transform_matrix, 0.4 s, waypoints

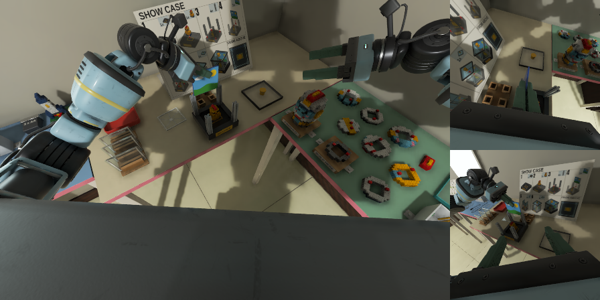R 608 -199 251, 33 85 -41, 93 -36 0, 80. L 657 85 179, 45 -61 -65, -81 -58 -1, 2. Base. Head 3 60. Camera 183 3 526, 50 3 -87, 5 -100 0
right matrix: 0.143 0.934 0.329 0.608 0.381 -0.359 0.852 -0.199 0.914 0.003 -0.407 0.251; gripper: 0.080
left matrix: 0.377 -0.811 0.447 0.657 -0.532 -0.584 -0.613 0.085 0.758 -0.006 -0.652 0.179; gripper: 0.002
base: 0.000 0.000 0.000
head: 0.052 1.049

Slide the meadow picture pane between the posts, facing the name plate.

right matrix: 0.145 0.934 0.328 0.608 0.379 -0.358 0.853 -0.199 0.914 0.001 -0.406 0.251
left matrix: 0.345 -0.812 0.471 0.654 -0.488 -0.584 -0.649 0.090 0.802 -0.006 -0.597 0.155; gripper: 0.000
head: 0.054 1.048
